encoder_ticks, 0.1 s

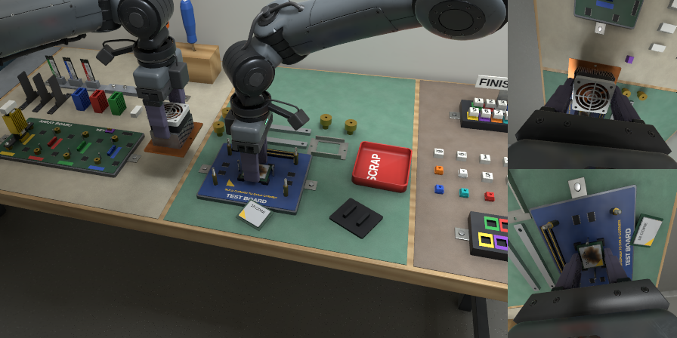R joints 27 10 -80 71 -52 -53 35, 275 1 32, 0 0 -100, -100 0 0, 44. L joints -12 12 -14 102 -71 -81 -3, 276 161 117, 0 0 -100, 100 0 0, 68. Torso joints 775. Base. Camera -335 -205 608, 70 24 -67, 28 -96 -6
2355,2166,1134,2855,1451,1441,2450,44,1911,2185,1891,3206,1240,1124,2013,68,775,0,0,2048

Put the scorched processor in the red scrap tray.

2356,2165,1128,2845,1464,1449,2441,44,1910,2182,1895,3207,1236,1121,2013,60,775,0,0,2048
